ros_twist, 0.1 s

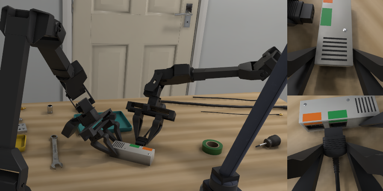R 302 72 27, -47 41 -78, 66 75 0, 30. L 285 160 16, -41 -49 -76, -77 64 0, 47. Camera -527 455 535, 85 -38 -37, -38 -92 8

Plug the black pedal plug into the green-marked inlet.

right_twist: {linear: {x: 0.000, y: 0.000, z: 0.000}, angular: {x: 0.00, y: 0.00, z: 0.00}}
right_gripper: {position: 0.025}
left_twist: {linear: {x: 0.000, y: 0.000, z: 0.000}, angular: {x: 0.00, y: 0.00, z: 0.00}}
left_gripper: {position: 0.032}
